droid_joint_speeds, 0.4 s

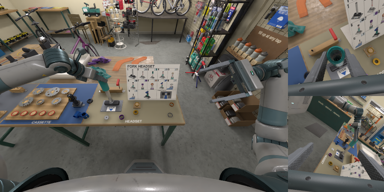R joints 24 45 14 115 130 -97 116, 432 -273 390, -9 96 -27, 89 19 40, 128. L joints 81 64 -76 129 -115 72 48, 604 269 275, 55 -20 -81, -34 -94 0, 49. Torso joints 806. Base. Head 0 50. Camera 132 0 677, 64 0 -77, 0 -100 0

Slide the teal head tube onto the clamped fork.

[0.00, 0.00, 0.00, 0.00, 0.00, 0.00, 0.00, 0.00, -0.22, 0.01, -0.07, -0.01, -0.25, -0.15, 0.04, 0.72, 0.000, 0.000, 0.000, 0.000, 0.00, 0.00]
